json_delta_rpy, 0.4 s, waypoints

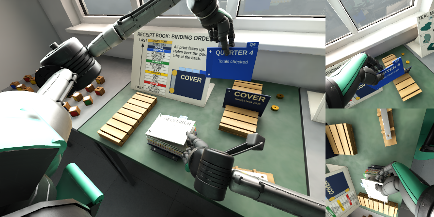R 389 185 841, 56 79 -25, 2 -32 -95, 11, tips 14 34 124, 23 60 125, 5 59 125, -10 43 56, -22 42 51. L 635 195 1017, -1 -34 -94, -99 -10 5, 0, tips 15 -39 124, 23 -53 125, 2 -50 124, -10 -42 56, -22 -42 51. Base. Head 38 36. Camera 152 54 1240, 52 50 -70, 60 -79 -12

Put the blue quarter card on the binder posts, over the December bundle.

{"right": {"position": {"x": 3.5, "y": -8.3, "z": 18.9}, "rotation": {"roll": 1.4, "pitch": -9.2, "yaw": 1.0}, "thumb": {"thumb_x": 0.0, "thumb_y": -0.2, "thumb_z": 0.0}, "index": {"index_x": 0.0, "index_y": -0.1, "index_z": 0.0}, "middle": {"middle_x": 0.0, "middle_y": 1.0, "middle_z": 0.0}, "ring": {"ring_x": 0.0, "ring_y": -2.0, "ring_z": 4.0}, "little": {"little_x": 0.0, "little_y": -1.0, "little_z": 1.0}}, "left": {"position": {"x": -94.5, "y": 39.3, "z": 9.0}, "rotation": {"roll": -5.8, "pitch": 10.2, "yaw": -5.3}, "grip": 0.01, "thumb": {"thumb_x": 1.0, "thumb_y": -21.0, "thumb_z": -9.0}, "index": {"index_x": -1.3, "index_y": 9.4, "index_z": -4.3}, "middle": {"middle_x": 3.0, "middle_y": 11.0, "middle_z": -6.0}, "ring": {"ring_x": -0.2, "ring_y": -0.2, "ring_z": -0.2}, "little": {"little_x": 0.4, "little_y": 0.0, "little_z": -0.1}}, "base": {"forward": 0.1, "left": 0.5, "turn_left": 0.0}}
